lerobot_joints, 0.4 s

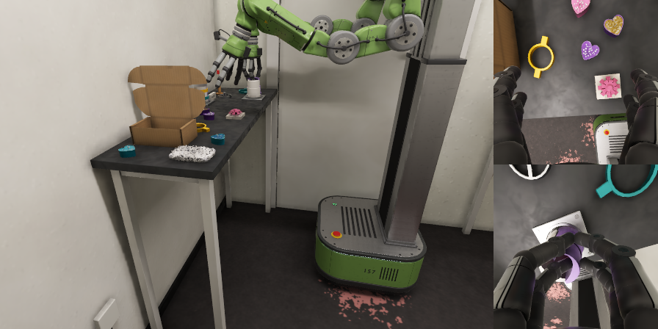R joints -3 11 73 20 133 131 -115, 593 -165 894, 1 2 -100, -33 -94 -2, 0, tips 18 -8 146, 18 5 146, -18 12 146, -18 -10 147. L joints 6 -12 77 56 140 119 -145, 599 252 950, 42 5 -91, -14 -98 -11, 126, tips 18 74 147, 18 -74 147, -18 -74 147, -18 74 147. Torso joints 666. Base. Camera 274 1233 1115, 22 -87 -43, -97 -24 -3
{"right_j1.pos": -3.2, "right_j2.pos": 11.5, "right_j3.pos": 72.6, "right_j4.pos": 20.3, "right_j5.pos": 133.5, "right_j6.pos": 130.6, "right_j7.pos": -114.7, "right_grip.pos": 0, "right_thumb_x.pos": 18.2, "right_thumb_y.pos": -7.6, "right_thumb_z.pos": 146.2, "right_index_x.pos": 18.4, "right_index_y.pos": 5.5, "right_index_z.pos": 145.9, "right_middle_x.pos": -18.4, "right_middle_y.pos": 11.8, "right_middle_z.pos": 146.1, "right_ring_x.pos": -18.4, "right_ring_y.pos": -10.4, "right_ring_z.pos": 146.9, "left_j1.pos": 5.8, "left_j2.pos": -11.8, "left_j3.pos": 77.3, "left_j4.pos": 56.0, "left_j5.pos": 139.5, "left_j6.pos": 118.8, "left_j7.pos": -145.4, "left_grip.pos": 100, "left_thumb_x.pos": 18.4, "left_thumb_y.pos": 74.0, "left_thumb_z.pos": 146.6, "left_index_x.pos": 18.4, "left_index_y.pos": -74.1, "left_index_z.pos": 146.5, "left_middle_x.pos": -18.4, "left_middle_y.pos": -74.1, "left_middle_z.pos": 146.5, "left_ring_x.pos": -18.4, "left_ring_y.pos": 74.1, "left_ring_z.pos": 146.5, "t1.pos": 666.4, "forward.pos": 0.0, "left.pos": 0.0, "turn_left.pos": 0.0}

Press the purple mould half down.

{"right_j1.pos": -2.3, "right_j2.pos": 11.4, "right_j3.pos": 71.9, "right_j4.pos": 20.6, "right_j5.pos": 135.4, "right_j6.pos": 130.4, "right_j7.pos": -115.4, "right_grip.pos": 0, "right_thumb_x.pos": 18.2, "right_thumb_y.pos": -5.7, "right_thumb_z.pos": 145.5, "right_index_x.pos": 18.4, "right_index_y.pos": 1.5, "right_index_z.pos": 144.1, "right_middle_x.pos": -18.4, "right_middle_y.pos": 6.3, "right_middle_z.pos": 144.2, "right_ring_x.pos": -18.4, "right_ring_y.pos": -4.3, "right_ring_z.pos": 144.9, "left_j1.pos": 5.8, "left_j2.pos": -11.8, "left_j3.pos": 77.3, "left_j4.pos": 56.0, "left_j5.pos": 139.5, "left_j6.pos": 118.8, "left_j7.pos": -145.4, "left_grip.pos": 100, "left_thumb_x.pos": 18.4, "left_thumb_y.pos": 74.0, "left_thumb_z.pos": 146.6, "left_index_x.pos": 18.4, "left_index_y.pos": -74.1, "left_index_z.pos": 146.5, "left_middle_x.pos": -18.4, "left_middle_y.pos": -74.1, "left_middle_z.pos": 146.5, "left_ring_x.pos": -18.4, "left_ring_y.pos": 74.1, "left_ring_z.pos": 146.5, "t1.pos": 666.5, "forward.pos": 0.0, "left.pos": 0.0, "turn_left.pos": 0.0}
